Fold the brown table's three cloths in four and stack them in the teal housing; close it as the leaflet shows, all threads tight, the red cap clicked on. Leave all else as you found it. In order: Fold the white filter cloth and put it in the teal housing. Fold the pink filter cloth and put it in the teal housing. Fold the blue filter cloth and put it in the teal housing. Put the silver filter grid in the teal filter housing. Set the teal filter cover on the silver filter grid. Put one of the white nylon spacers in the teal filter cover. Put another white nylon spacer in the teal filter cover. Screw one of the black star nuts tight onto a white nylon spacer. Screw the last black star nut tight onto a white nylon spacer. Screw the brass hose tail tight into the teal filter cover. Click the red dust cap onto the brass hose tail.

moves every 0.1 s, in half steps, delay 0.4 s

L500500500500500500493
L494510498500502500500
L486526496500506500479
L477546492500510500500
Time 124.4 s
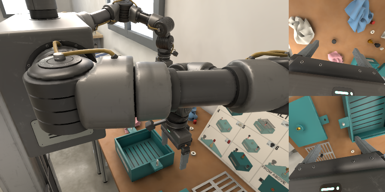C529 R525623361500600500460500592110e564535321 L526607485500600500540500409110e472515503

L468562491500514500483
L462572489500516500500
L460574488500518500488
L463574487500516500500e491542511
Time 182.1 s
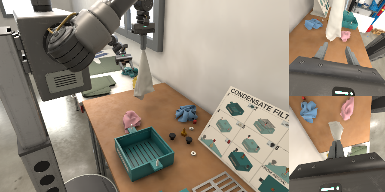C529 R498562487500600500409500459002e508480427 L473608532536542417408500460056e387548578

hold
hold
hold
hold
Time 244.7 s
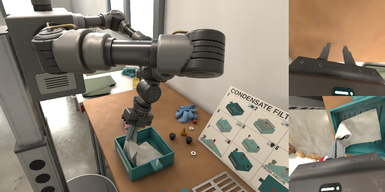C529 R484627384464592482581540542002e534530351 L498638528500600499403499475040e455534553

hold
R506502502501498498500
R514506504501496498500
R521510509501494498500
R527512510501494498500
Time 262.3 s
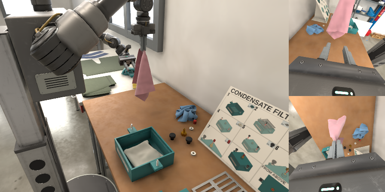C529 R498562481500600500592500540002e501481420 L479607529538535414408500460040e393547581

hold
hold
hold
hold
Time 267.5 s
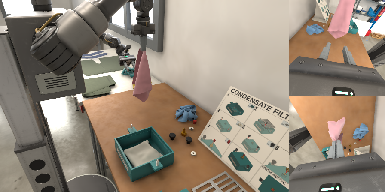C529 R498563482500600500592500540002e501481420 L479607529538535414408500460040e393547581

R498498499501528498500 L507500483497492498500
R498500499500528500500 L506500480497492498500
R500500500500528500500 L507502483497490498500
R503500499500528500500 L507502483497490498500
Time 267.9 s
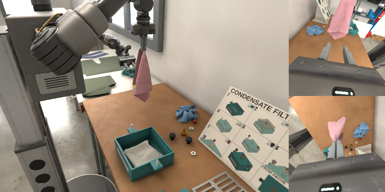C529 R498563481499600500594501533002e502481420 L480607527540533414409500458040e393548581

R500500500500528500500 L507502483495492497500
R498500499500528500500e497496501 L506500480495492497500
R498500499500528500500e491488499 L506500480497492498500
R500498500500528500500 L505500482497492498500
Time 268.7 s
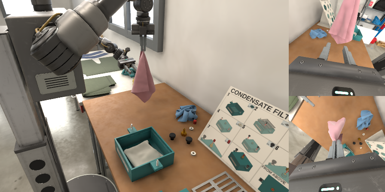C529 R498563482500600500600500495002e501480419 L483608520551527418415500448040e390553580

R500500500500528500500 L507500483495490497500
R500498500500528500500e496494499 L506500480495492497500
R498498499500528500500e492488497 L505502482497492498500
R498498499500528500500 L507502483497492498500
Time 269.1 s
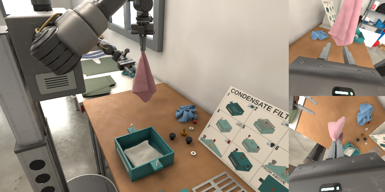C529 R498563482500600500597500477002e501480420 L484608517555525420418500443040e389555579

R501500498500528500500 L505502482497492498500
R501500498500528500500 L508500481497492498500
R501500498500526500500 L505502484497492498500
R500500500500522500500 L506500487497492498500
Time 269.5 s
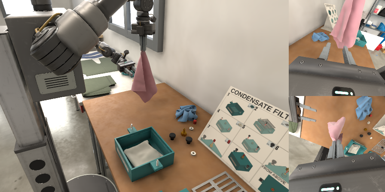C529 R498562482500600500591500458002e501480419 L485608513560521423421500438040e389558579

R500500500500518500500 L503500488497494498500
R498500499500512500500 L504500491
R500500500500506500500
R500500500 L501500498500498500500
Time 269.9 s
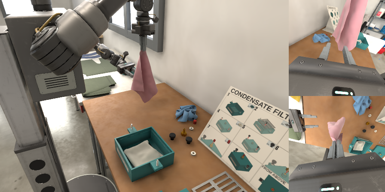C529 R498562481500600500580500440002e502481419 L487609509565518426425500434040e389561578

R500500500500502500500
hold
hold
hold
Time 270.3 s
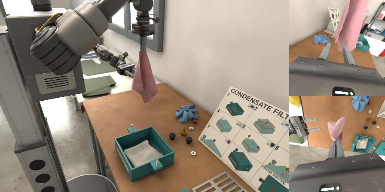C529 R498562481500600500576500434002e502481419 L487609508567517428427500432040e389562577

hold
hold
hold
hold
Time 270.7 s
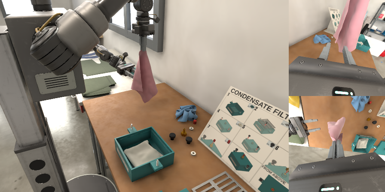C529 R498562482500600500575500434002e502481420 L487609508567517428427499432040e389562577

hold
L504500493e512498501
L512502486
L522504478
L527506474
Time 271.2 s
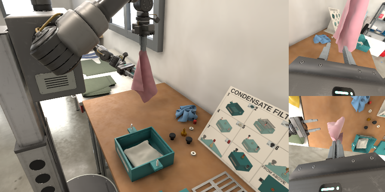C529 R498563482500600500575500434002e502481420 L487609508567517428427499432040e389562577

L526506472502502501500
L526506472
L526506472
L526506472
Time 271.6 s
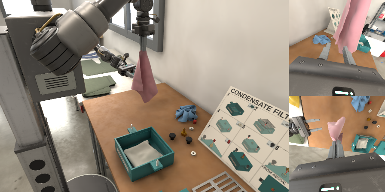C529 R498562482500600500575500434002e502481420 L490609505567517428427499432040e392563577

L525506473
L521504476
L517504482
L512502486
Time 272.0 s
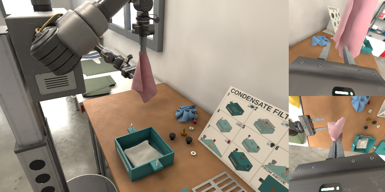C529 R498562482500600500575500434002e502481420 L495611499567518428426500432040e398566575

hold
L502500497
hold
hold
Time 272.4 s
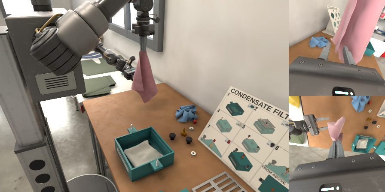C529 R498563482500600500575500434002e502481420 L499612495567518428426500432040e403569573

L500500500501500498460
hold
L500500500500500500500
hold
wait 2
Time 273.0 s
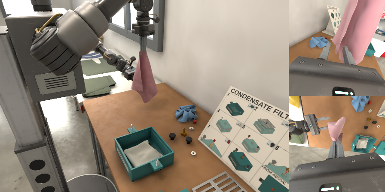C529 R498563482500600500575500434002e502481420 L500612495567518428427500432040e404569573

hold
hold
hold
R504504498503494499500 L497498508505502503500
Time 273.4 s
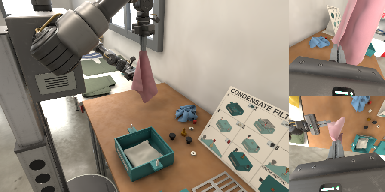C529 R498563482500600500575500434002e502481420 L500612495567518428427500432002e404569573

R507508497506488502500 L498498518512502508500
R512512496509482504500 L496496528518504512500
R515514495511478505500 L494496534523506515500
R518514495514476504500 L495494537527508518500e507436519
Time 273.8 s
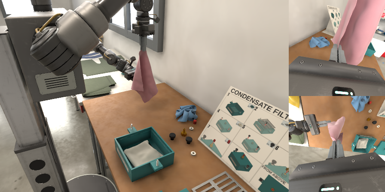C529 R498563482500600500575500434002e502481420 L500612495567518428426500432002e404569573

R517514497515474503500 L495492537527506518500e512436515
R515516495515474503500 L495488537527506518500
R515518495513474502500 L494488534528506519500
R517516497515476503500 L495486533528508519500
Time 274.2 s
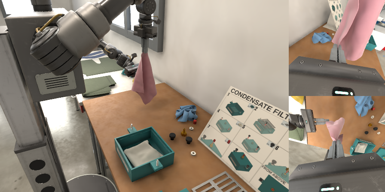C529 R500565481497600506583506445002e506483416 L499611501562533429424502435002e404562576

R517516497515474503500 L496484531527508518500
R517514497516474501500e522512467 L496482528527508518500
R515516495514476500500 L497480527527506518500
R515516495514476500500 L495478526527506518500
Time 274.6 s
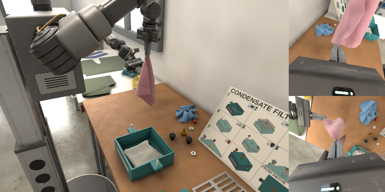C529 R504569480493598516592512464002e514487407 L498609509553555436421505439002e407548579

R515516495516476498500 L497478527527506518500
R518514495517476499500 L499476523527508518500
R518516495517476499500 L500474522528508519500
R516516494516476498500 L500474519528506519500
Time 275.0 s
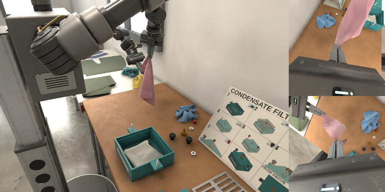C529 R507572480490597524597515479002e518489403 L497605514544570443418506443002e410540579

R515516495517476497500 L501472517527506518500
R515516495517476497500 L499472516527506518500e549436473
R517516497518476495500 L499470516527508518500e554438466
R517514497518478495500 L501468513527508518500e554440461
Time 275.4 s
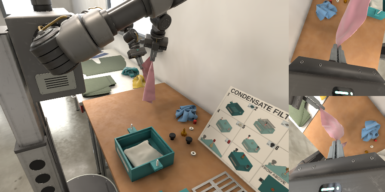C529 R510575479486594532599516498002e522493396 L496601519533584456415506448002e418530577

R515516495518478495500 L502468508527506518500
R515516495518478495500 L503464507527506518500
R515516495518478495500 L504464505527506518500
R515514495516480494500 L504466505525506517500e552442443
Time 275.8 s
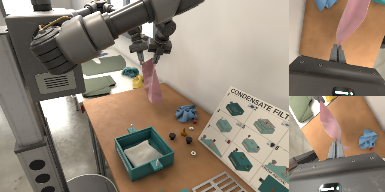C529 R513578478483590540598512516002e526498390 L496595523520593471412505453002e427518572

R514512497516482494500 L503470502523506515500e543436442
R511510498512486496500 L503476502518504512500e531442449
R507508497509490497500 L502482501513504509500e523462462
R503504499 Le512480479
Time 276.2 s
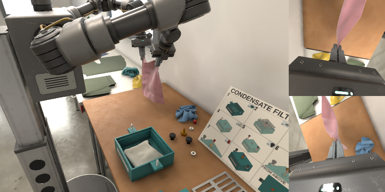C529 R516581478479585548595506531002e529503384 L497588524508599488410502457002e438508563

L499496502
hold
R499498502500498500500
hold
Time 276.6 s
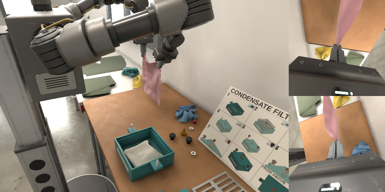C529 R519583477477582553592500540002e531507380 L497583524500600499409500459002e445497553

hold
hold
hold
hold
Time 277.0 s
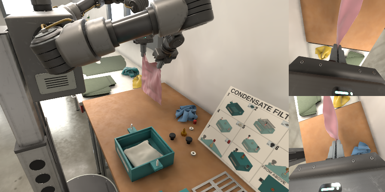C529 R518583477477582553591500541002e531507380 L497583525500600499409500460002e445496552

hold
hold
hold
hold
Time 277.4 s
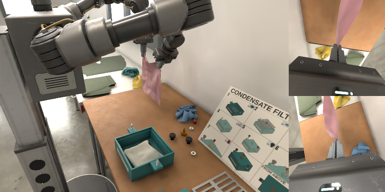C529 R519583477477582553591500541002e531507380 L497583525500600499409500460002e445496552

hold
hold
hold
R503508499496500502500 L503508502498500506500
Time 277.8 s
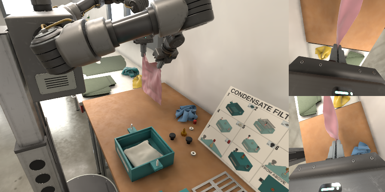C529 R519583477477582553591500541002e531507380 L497583524500600499409500460002e445496552

R506518502493500507500 L508518503494500513500
R514528504490500512500 L513530506490500522500e540514469
R518534505489500517500 L513536509490500527500e551514455
R516536505486500517500 L514538507490500529500e558520445
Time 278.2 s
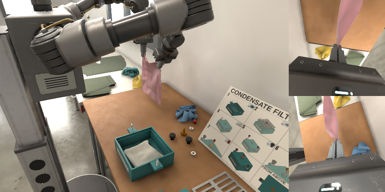C529 R519583477477582553591500541002e531507380 L497583525500600499409500460002e445496552

R509538501487500516500 L509536504488500528500
R499540497490500512500 L500540500491500521500
R492544494 L491544496495500511500
R479546491498500503500 L478546493
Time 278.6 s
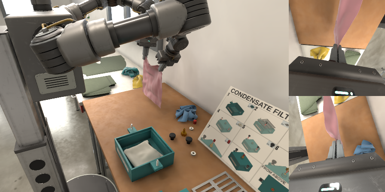C529 R521589478469583546591511540002e531510384 L500589526484599493410483460002e452499547

R470546487 L472544488
R465542484 L467542485
R462540485 L463540483
R463538483 L461538484
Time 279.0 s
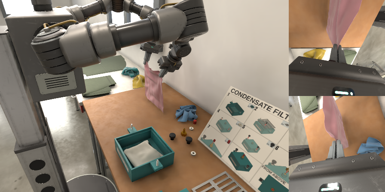C529 R521597477463583542590520539002e532516389 L500598526472595488413469461002e461505540

R462538482 L459538482
R459536482 L459536482
R459536482 L461536484
R459536482e501516498 L461536484
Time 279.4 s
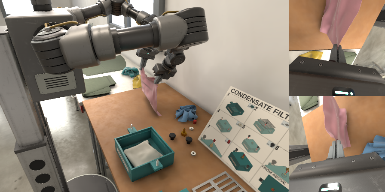C529 R514606475463583541590521539002e533521388 L493606523472595488413470461002e458511545

R462536482e503516495 L462536482
R462536482e503522495 L461536484
R459536482e503530495 L461536484
R459534482 L459536482
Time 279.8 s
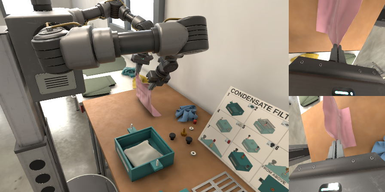C529 R506614471463583541590521539002e534526386 L485614519472595488413470461002e455516550

R459536482 L459536482
R462534482 L459534482
R460534481 L460534481
R460534481 L460534481
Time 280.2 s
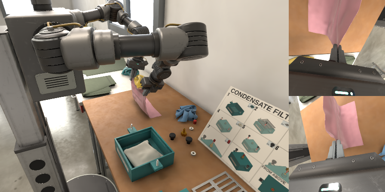C529 R498621468463583541590521539002e534531385 L477621516472595488413470461002e453521553

R457534481 L459534482
R459534482 L459534482
R459534482 L459534482
R461532484 L461532484
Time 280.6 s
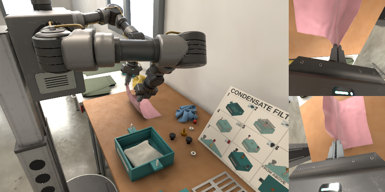C529 R490628464463583541590521539002e534537385 L469628512472595488413470461002e452526556

R465528484 L466528487
R473522487 L472522488
R482516491 L482514491
R489510495 L490508493
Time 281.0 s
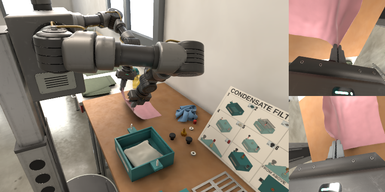C529 R482635460463583541590521539002e533544384 L461635509472595488413470461002e451532557

hold
hold
hold
R508492503 L508494503499500502500
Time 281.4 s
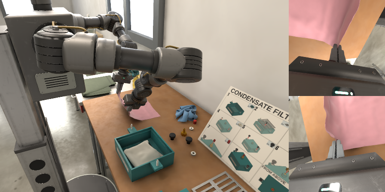C529 R477639458463583541590521539002e533549384 L456639507472595488413470461002e450537558

R517486507499500502500 L517488507498502503500
R529482510498500503500e504472505 L528482512497502505500
R536482511497500505500 L536482514498502506500
R541486515497500505500 L542488516498502506500
R542492516497500505500 L545494515498502506500
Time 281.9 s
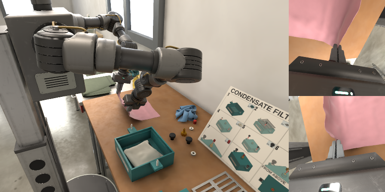C529 R478638459463583541590521539002e533548384 L457638507471595487413469462002e450537558

R544500517498500503500 L544500517498500506500
R543504519498500503500 L546504518498500506500
R541508518498500503500 L543510519498502503500
R539512516498502503500 L544514517498502503500e527502470
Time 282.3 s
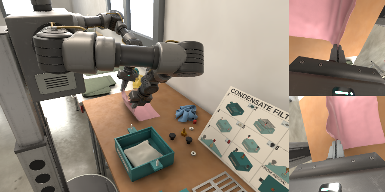C529 R485635461460583540589524538002e533544385 L464636510468594486414465463002e452535556

R541518515496502502500 L542516516498502503500
R539520514496500502500 L541518515499500504500
R537522513498500503500 L539522514498500506500
R534526513498502503500 L538526515
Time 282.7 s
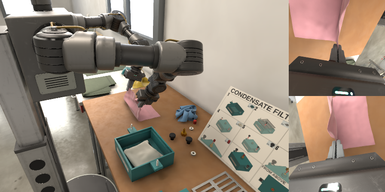C529 R494636465458582538588527538002e533544386 L473637513464592485415461465002e456535552

R534528513498502503500 L536528514498502503500
R534528513498502503500 L536528514499502504500
R534528513498500503500 L534530513498502506500e526546446
R532532514 L533532512
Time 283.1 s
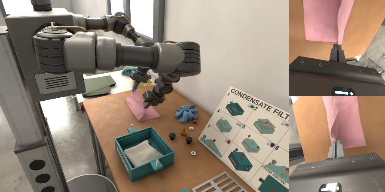C529 R501641467457582537588530537002e532546390 L481641516461590484416457465002e462537545

R530532513499500502500 L528534512498500503500
R524530511499502502500 L526530512
R517522507 L519522508
R512516503 L514516504502502501500
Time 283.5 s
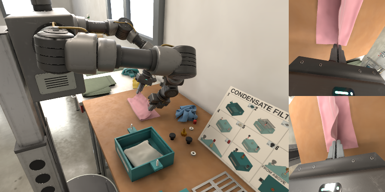C529 R509647470455582536587533536002e530551395 L489648519457589483418454467002e468547533

R506508502
R502502501499500502500
R502500501
R500500500
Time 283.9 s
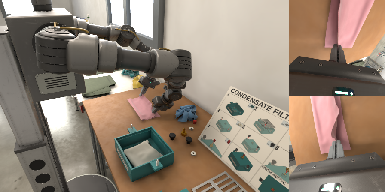C529 R513652472454581536587534535002e528554398 L493652521457588482418453467002e471552525

hold
L500500500
hold
R500500500500500500537 L500500500500500500538
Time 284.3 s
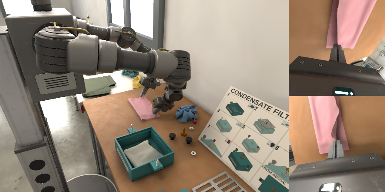C529 R513653472454581535587534535002e528555399 L494653521456588483418453468002e472554522

hold
hold
hold
hold
